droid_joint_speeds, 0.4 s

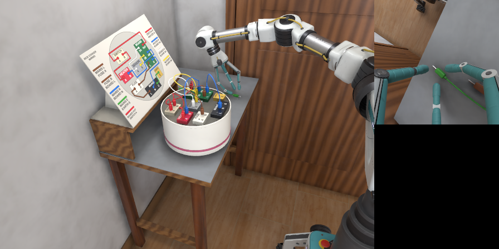R joints 111 48 -116 55 112 -107 13, 572 -528 786, -49 7 -87, 86 -13 -50, 35, tips 0 -24 200, 21 12 200, -21 12 200. Torso joints 197. Base. Camera 339 714 1553, 29 -73 -61, -94 -32 -7

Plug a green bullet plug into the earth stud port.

[-0.10, 0.02, 0.03, -0.03, 0.00, 0.09, 0.08, 0.86, 0.000, 0.021, 0.000, -0.021, -0.010, 0.000, 0.023, -0.013, 0.000, 0.000, 0.000, 0.000, 0.000]
